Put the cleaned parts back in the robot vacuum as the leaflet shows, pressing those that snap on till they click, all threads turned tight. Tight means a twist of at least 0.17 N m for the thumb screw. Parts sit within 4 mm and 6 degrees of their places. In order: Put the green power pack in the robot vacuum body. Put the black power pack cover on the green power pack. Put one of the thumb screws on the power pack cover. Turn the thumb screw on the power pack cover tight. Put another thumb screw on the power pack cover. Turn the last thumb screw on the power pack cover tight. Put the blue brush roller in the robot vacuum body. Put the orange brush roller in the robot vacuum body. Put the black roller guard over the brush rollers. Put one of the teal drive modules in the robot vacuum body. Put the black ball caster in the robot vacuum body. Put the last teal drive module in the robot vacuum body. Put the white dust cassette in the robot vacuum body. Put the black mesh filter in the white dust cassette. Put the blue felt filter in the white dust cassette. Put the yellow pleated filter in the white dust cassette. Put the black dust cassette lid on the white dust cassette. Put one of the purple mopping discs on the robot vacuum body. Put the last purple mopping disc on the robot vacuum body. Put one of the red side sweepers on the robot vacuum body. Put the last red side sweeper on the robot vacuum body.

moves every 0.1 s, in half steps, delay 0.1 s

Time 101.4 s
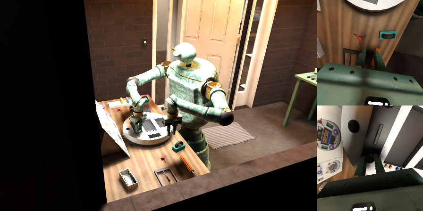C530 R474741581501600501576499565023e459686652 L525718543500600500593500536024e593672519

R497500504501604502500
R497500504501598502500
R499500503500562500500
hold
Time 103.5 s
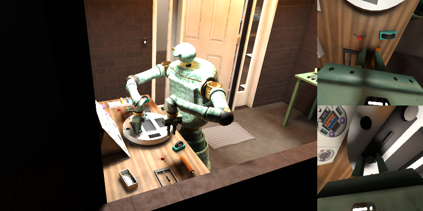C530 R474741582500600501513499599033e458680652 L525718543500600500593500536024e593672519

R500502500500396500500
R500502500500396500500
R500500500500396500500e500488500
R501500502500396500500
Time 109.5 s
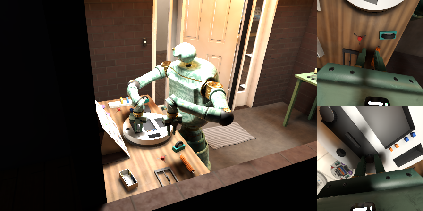C530 R474741582500600501599500488024e460691652 L525718543500600500593500536024e593672519

hold
R499500503500500500510
hold
hold
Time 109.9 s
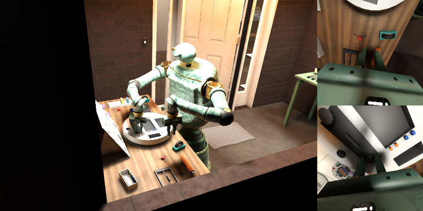C530 R474741582500600501599500487034e460691653 L525718543500600500593500536024e593672519

hold
R502502499
hold
hold
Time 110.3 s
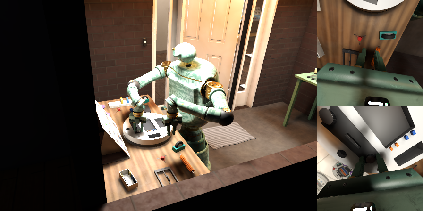C530 R474741582500600501599500487034e460691652 L525718543500600500593500536024e593672519

hold
R501502502500454500500
R501502502500410500500
R500500500500394500500
R502500499500394500500
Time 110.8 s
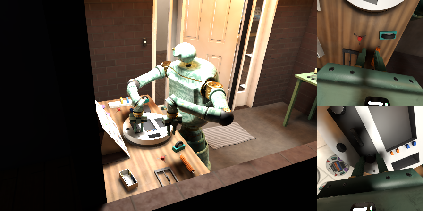C530 R474741582500600501596499529034e459687652 L525718543500600500593500536024e593672519

R500500500500394500500
R501500502500392500500
R501502502499392498500
R501502502499392498500
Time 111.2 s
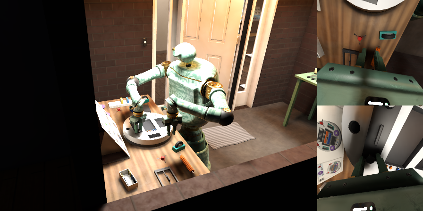C530 R474741582500600501545499589034e458682652 L525718543500600500593500536024e593672519

R500500500500394500500
R502500499500394500500
R502502499500394500500
R500502500500394500500
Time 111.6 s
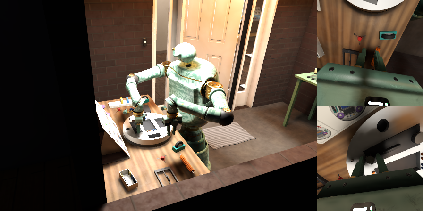C530 R474741582501600501468499595034e458677651 L525718543500600500593500536024e593672519

R501500502500394500500
R501500502500394500500
R501502502499392498500e500490500
R500502500499392498500
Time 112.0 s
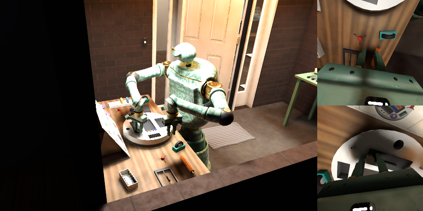C530 R474741582500600501410500544034e459673651 L525718543500600500593500536024e593672519

R500502500500392500500
R500500500500394500500
R503500501500394500500
R500500500499392498500
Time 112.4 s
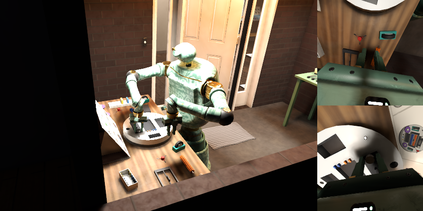C530 R474741582500600501406501466034e459670650 L525719543500600500593500536024e593672519

R501502502500392500500
R500502500500394500500
R501502502500394500500
R500500500499392498500
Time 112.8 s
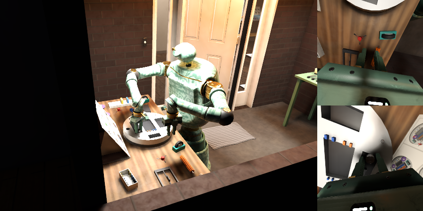C530 R474741582500600501459501409034e460667650 L525718543500600500593500536024e593672519

R501500502500394500500
R500502500500400500500
R503502501500438500500
R500502500500478500500
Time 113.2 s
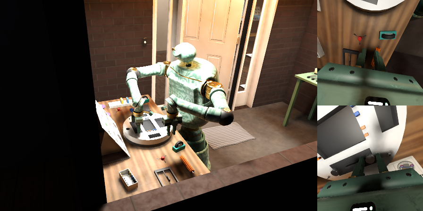C530 R474741582500600501531501405034e460665649 L525718543500600500593500536024e593672519

hold
hold
R503500501500500500492
hold
